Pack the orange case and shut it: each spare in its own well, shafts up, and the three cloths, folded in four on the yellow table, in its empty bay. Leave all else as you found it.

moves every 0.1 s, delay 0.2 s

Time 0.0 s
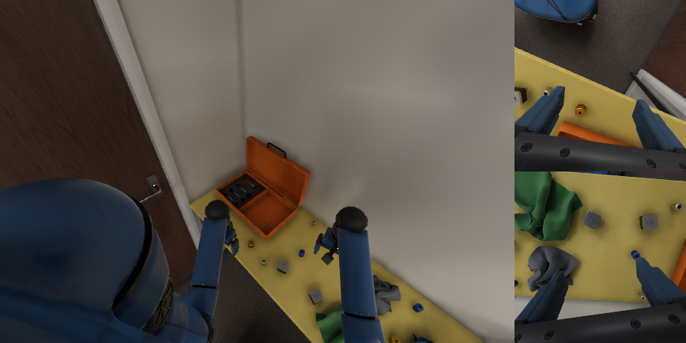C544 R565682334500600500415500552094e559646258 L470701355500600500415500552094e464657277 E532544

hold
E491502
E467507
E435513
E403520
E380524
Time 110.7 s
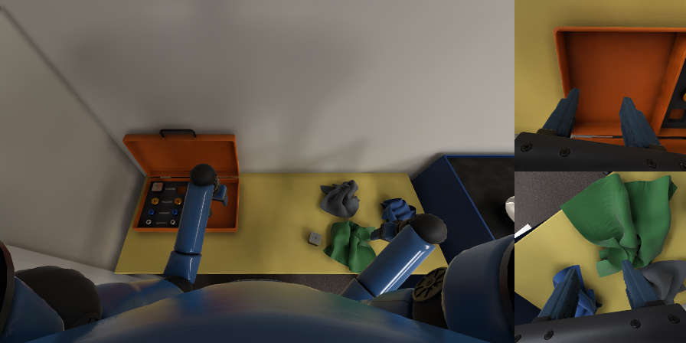C557 R614691304505599514407499537058e552653245 L465695341501600510402500518056e450653258 E500557

L542500485500504500504
L542500486500503499500
L542499486499503499503
L542499486499503499500
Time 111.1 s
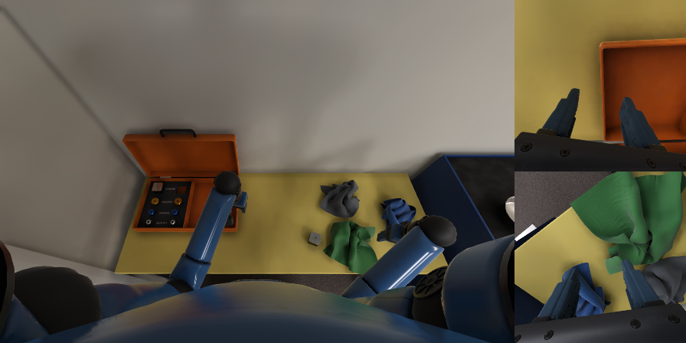C557 R618691302506599514408500538058e554654246 L484694334501599510403499523059e452653257 E500557

L541499486500503499500
L541499486500503499500
L542499485500503500500
L542499486500503500500
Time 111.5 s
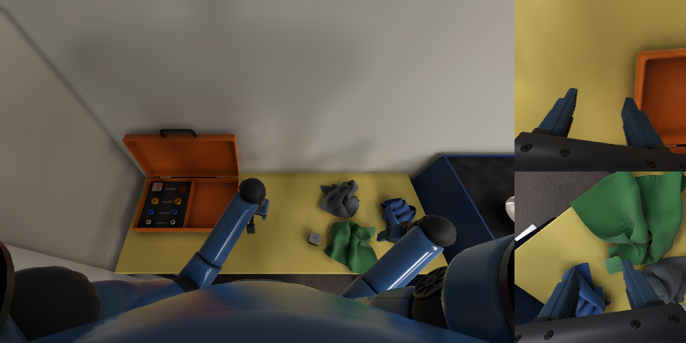C557 R618691302506599514408500538058e554654246 L500694329502599510404500527062e456653258 E500557

L542499486500503499503
L542499486499503499500
L541500486499503499500
L541503487
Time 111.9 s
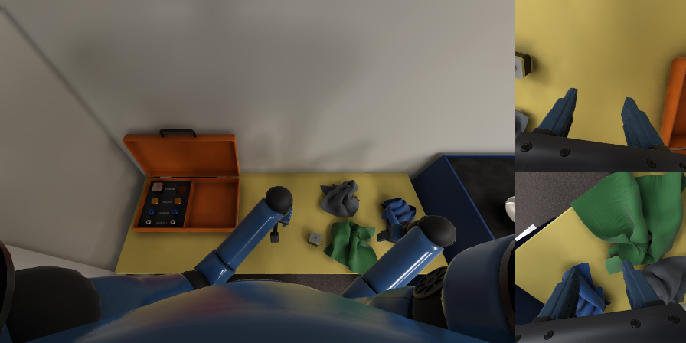C557 R617691302506599514408500538058e554654246 L521694322503599510405499532062e463651262 E500557

L541507488500501500500
L533508491500501500500
L517504496
L504501499
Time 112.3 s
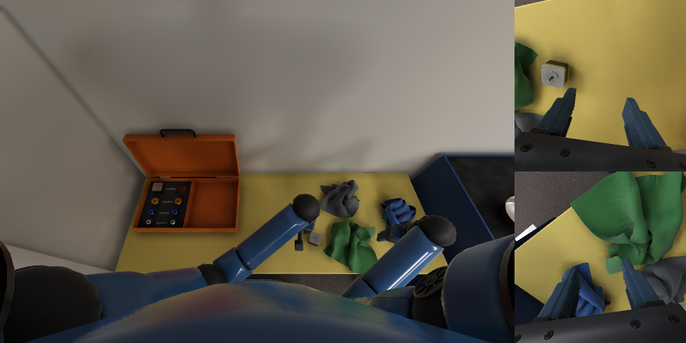C557 R618691302506599514408500538058e554654246 L540695316503600509406499534065e473649265 E500557

hold
hold
hold
hold
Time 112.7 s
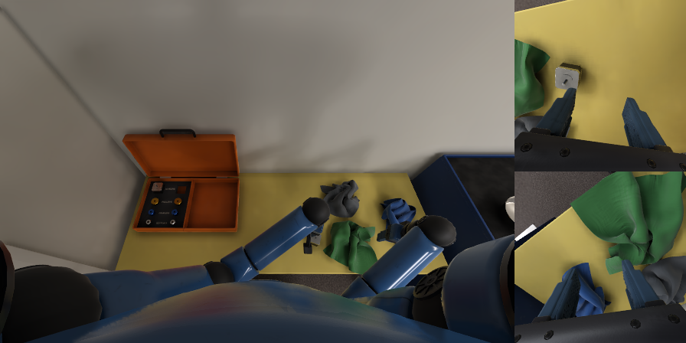C557 R617691302506599514408500538058e553654246 L544697315503600509406500535065e476648266 E500557

R501500500
hold
hold
hold
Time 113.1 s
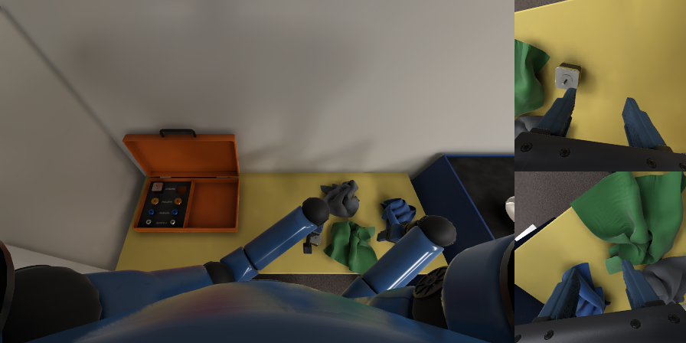C557 R618691302506599514408500538058e554654246 L544697315503600509406500535065e476648266 E500557

B500497500
B499489500
B497478500
B496469501
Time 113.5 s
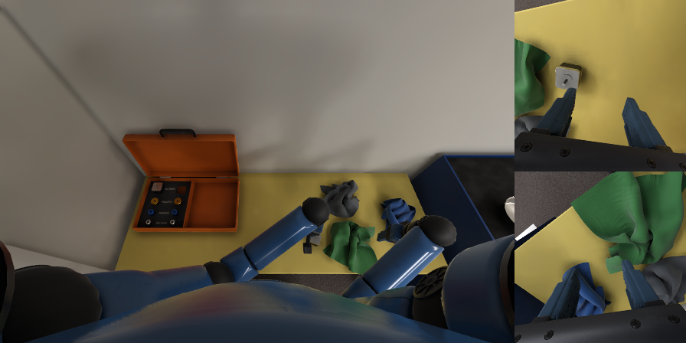C557 R618690302506599514408500538058e554654246 L545697315504599509406500535065e476648266 E500557

B496463501
B496462500
B497466500
R498499500 B498473501
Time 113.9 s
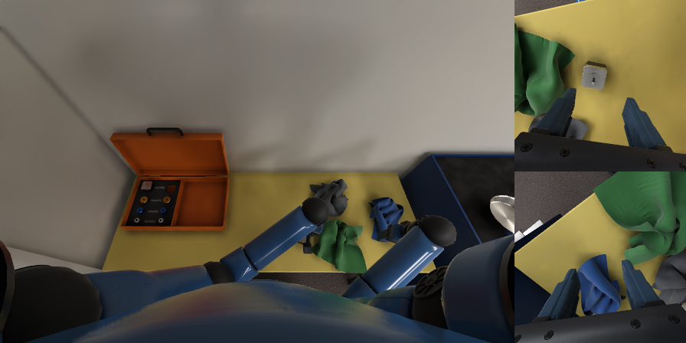C557 R617691303506599514408500538058e551654247 L544697315503599509406500535065e473648266 E500557

B498484501
hold
hold
hold
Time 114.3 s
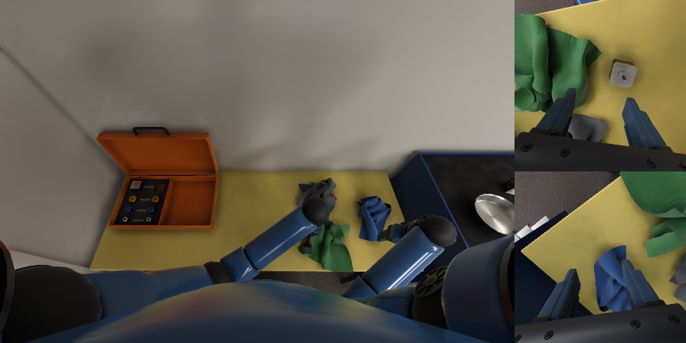C557 R617691302505599514408500538058e552654246 L543697315503600509406499535065e474648266 E500557

hold
hold
L497504500
L491507499500501500497
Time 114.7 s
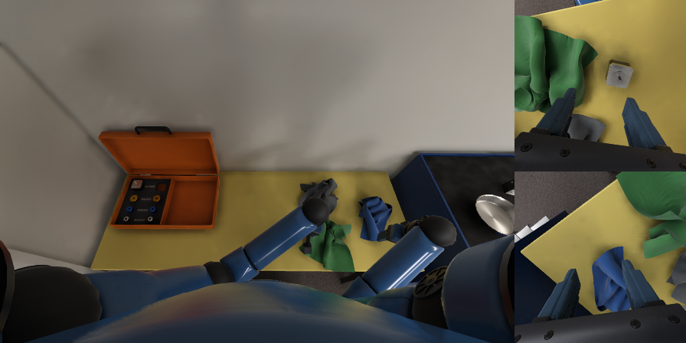C557 R618690302506599514408500538058e555654246 L544697315504599509406500535065e477648266 E500557

L485509499
L482510499
L485510499
L491507499500501500500
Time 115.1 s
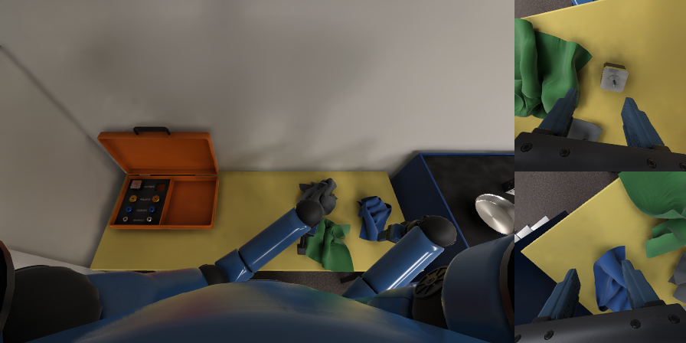C557 R617691302506599514408500538058e553654246 L540699315503600509407500536062e472649264 E500557

L496504500
L499501500
hold
hold
